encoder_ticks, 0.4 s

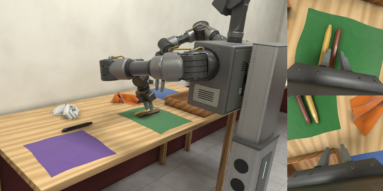R joints 109 14 -128 84 -59 22 -111, 593 -175 912, 0 0 -100, 100 1 0, 34. L joints 79 19 -90 98 -63 -6 76, 500 9 844, 1 -42 -91, -100 -1 0, 27. Torso joints 703. Base. Camera -481 1079 1346, 67 -69 -28, -70 -71 7
3290,2205,593,3005,1379,2294,789,34,2944,2263,1025,3160,1329,1984,2911,27,703,0,0,2048

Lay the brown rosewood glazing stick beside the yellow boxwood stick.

3290,2205,593,3005,1379,2294,789,34,2949,2259,1026,3140,1328,1996,2899,56,703,0,0,2048
